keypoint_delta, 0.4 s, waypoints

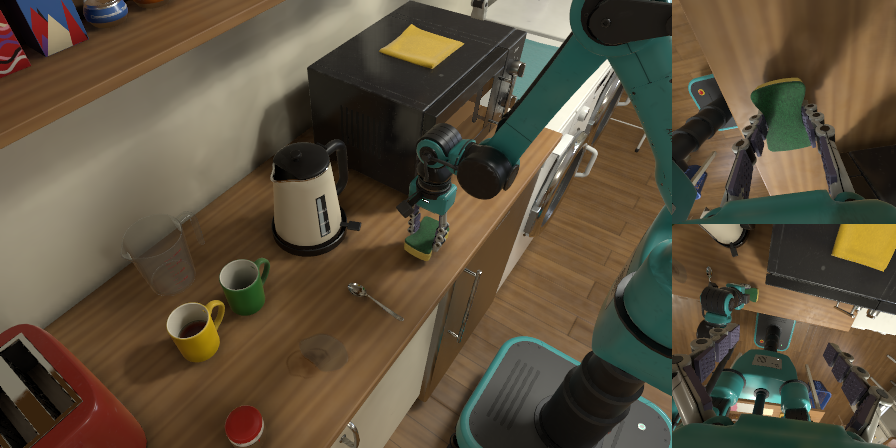R 264 362 845, 0 100 0, 62 0 78, 116. L 167 804 693, 0 100 0, -79 0 62, 45. Camera 846, -3 74 68, 100 4 0

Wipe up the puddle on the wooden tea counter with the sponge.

R501500499500499500500499500 L436465428501501497494501503
